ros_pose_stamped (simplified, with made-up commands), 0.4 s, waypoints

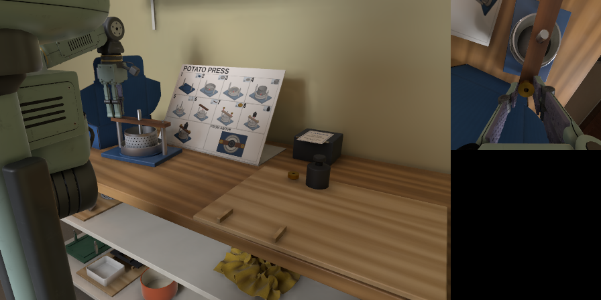R 707 317 138, 0 0 -100, -97 -26 0, 27. Base. Camera -60 -438 356, 85 41 -33, 43 -90 0
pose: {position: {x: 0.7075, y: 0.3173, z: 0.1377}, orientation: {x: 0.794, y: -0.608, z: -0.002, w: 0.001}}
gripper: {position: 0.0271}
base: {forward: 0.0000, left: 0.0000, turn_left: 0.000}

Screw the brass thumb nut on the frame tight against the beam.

pose: {position: {x: 0.7072, y: 0.3173, z: 0.1384}, orientation: {x: 0.794, y: -0.608, z: -0.002, w: 0.001}}
gripper: {position: 0.0169}
base: {forward: -0.0002, left: -0.0001, turn_left: 0.000}
